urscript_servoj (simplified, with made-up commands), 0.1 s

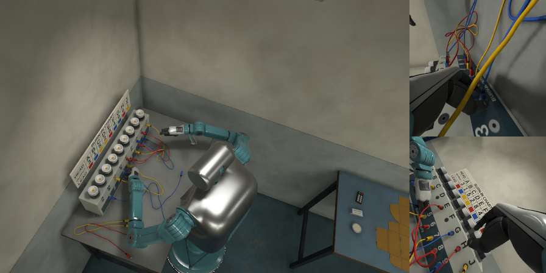R joints 22 49 -24 121 54 -27 -18, 518 -168 247, 65 29 -70, 40 66 63, 13, tips 15 27 124, 16 66 126, 6 44 74. L joints 33 27 -50 95 12 -40 -30, 566 114 59, 70 24 -67, -32 95 0, 11, tips 18 -30 124, 16 -66 125, 7 -45 66. Torso joints 349. Base. Camera -124 552 1726, 25 -50 -83, -77 -62 14
right: servoj([0.3826, 0.8572, -0.4203, 2.1071, 0.9380, -0.4752, -0.3182])
right: rq_move(221)
right: set_thumb([0.015, 0.027, 0.124])
right: set_index([0.016, 0.066, 0.126])
right: set_middle([0.006, 0.044, 0.074])
left: servoj([0.5733, 0.4717, -0.8725, 1.6507, 0.2135, -0.6900, -0.5315])
left: rq_move(226)
left: set_thumb([0.018, -0.030, 0.124])
left: set_index([0.016, -0.066, 0.125])
left: set_middle([0.007, -0.045, 0.066])
set_torso([0.349])
set_base([0.000, 0.000, 0.0000])

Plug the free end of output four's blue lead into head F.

right: servoj([0.3820, 0.8571, -0.4199, 2.1079, 0.9372, -0.4755, -0.3177])
right: set_thumb([0.015, 0.027, 0.125])
right: set_index([0.015, 0.066, 0.126])
left: servoj([0.5555, 0.4962, -0.8641, 1.7645, 0.2064, -0.7689, -0.5159])
left: rq_move(221)
left: set_thumb([0.016, -0.028, 0.124])
left: set_index([0.015, -0.066, 0.125])
left: set_middle([0.007, -0.045, 0.071])
set_base([0.000, 0.000, 0.0002])
